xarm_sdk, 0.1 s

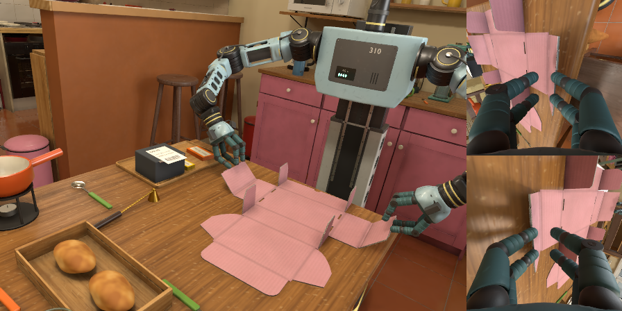R 451 -240 75, 0 66 -75, 0 75 66, 16, tips 19 -16 131, 19 16 131, -19 16 131, -19 -17 131. L 455 245 75, 0 -65 -76, 0 76 -65, 16, tips 19 17 131, 19 -16 131, -19 -16 131, -19 16 131. Base. Camera 1305 266 521, -79 -47 -39, -55 83 10
right.set_servo_cartesian([450.7, -239.9, 75.3, 138.9, 0.1, 179.8])
right.set_gripper_position(123)
right.move_thumb(18.5, -16.3, 130.9)
right.move_index(18.6, 16.1, 131.0)
right.move_middle(-18.6, 16.1, 131.1)
right.move_ring(-18.6, -16.6, 131.0)
left.set_servo_cartesian([455.5, 245.1, 75.3, -139.1, 0.3, 179.9])
left.set_gripper_position(124)
left.move_thumb(18.6, 16.6, 130.9)
left.move_index(18.6, -15.8, 131.0)
left.move_middle(-18.6, -15.7, 131.1)
left.move_ring(-18.6, 16.3, 131.1)
base.move(0.0, 0.0, 0.0)

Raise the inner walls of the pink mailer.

right.set_servo_cartesian([450.8, -214.9, 84.3, 137.9, -0.1, 180.0])
right.set_gripper_position(91)
right.move_thumb(18.5, -11.6, 130.2)
right.move_index(18.6, 15.3, 130.9)
right.move_middle(-18.6, 15.4, 131.0)
right.move_ring(-18.6, -11.5, 129.6)
left.set_servo_cartesian([454.9, 220.1, 83.9, -138.0, 0.2, 179.8])
left.set_gripper_position(89)
left.move_thumb(18.6, 12.3, 130.1)
left.move_index(18.6, -16.2, 131.4)
left.move_middle(-18.6, -15.0, 131.1)
left.move_ring(-18.6, 12.3, 130.2)
base.move(-0.1, -0.2, 0.0)
